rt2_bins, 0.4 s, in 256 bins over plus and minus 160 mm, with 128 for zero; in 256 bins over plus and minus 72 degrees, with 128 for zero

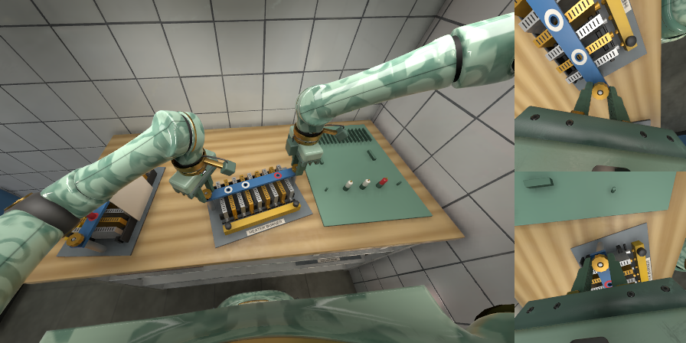R 470 -161 105, 0 0 -100, -99 -13 0, 27. L 405 110 105, 0 0 -100, -86 51 0, 27. Base. Camera 152 -7 517, 61 -6 -79, -10 -100 0

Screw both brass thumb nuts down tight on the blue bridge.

0 128 128 128 128 128 128 169 127 128 128 128 128 127 157 128 128 128
